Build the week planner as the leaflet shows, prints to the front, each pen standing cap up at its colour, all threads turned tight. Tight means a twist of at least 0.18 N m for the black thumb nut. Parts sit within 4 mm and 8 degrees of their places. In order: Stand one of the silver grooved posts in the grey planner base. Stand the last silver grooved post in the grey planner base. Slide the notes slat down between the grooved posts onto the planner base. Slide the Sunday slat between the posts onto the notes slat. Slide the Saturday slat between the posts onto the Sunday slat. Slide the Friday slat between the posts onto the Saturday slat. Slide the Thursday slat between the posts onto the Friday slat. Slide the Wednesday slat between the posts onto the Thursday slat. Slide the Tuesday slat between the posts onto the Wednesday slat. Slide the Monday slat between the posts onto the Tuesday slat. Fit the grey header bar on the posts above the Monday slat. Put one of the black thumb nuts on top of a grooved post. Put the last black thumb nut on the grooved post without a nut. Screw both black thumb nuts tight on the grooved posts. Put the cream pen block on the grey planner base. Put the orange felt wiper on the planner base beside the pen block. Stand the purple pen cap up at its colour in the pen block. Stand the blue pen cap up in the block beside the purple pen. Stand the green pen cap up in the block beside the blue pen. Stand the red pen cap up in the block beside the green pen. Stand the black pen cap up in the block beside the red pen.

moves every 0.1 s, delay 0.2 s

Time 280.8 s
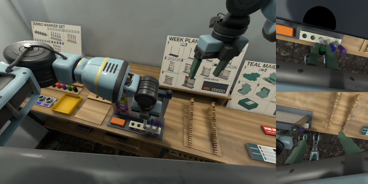C548 R556566326501600500599499513080e616525281 L508620318505598517597499474016e432546314 E504548

hold
L500501500
L500503500
L500504499
L500504500
L500504500
L500505500
L500504500
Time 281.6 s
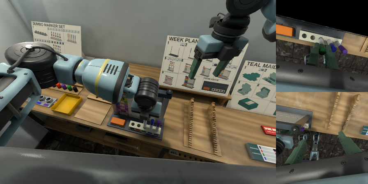C548 R556566326501600500599499513080e616525281 L508622318505598517597500474016e432548314 E504548

L500502500
hold
hold
L500506500
L500512499
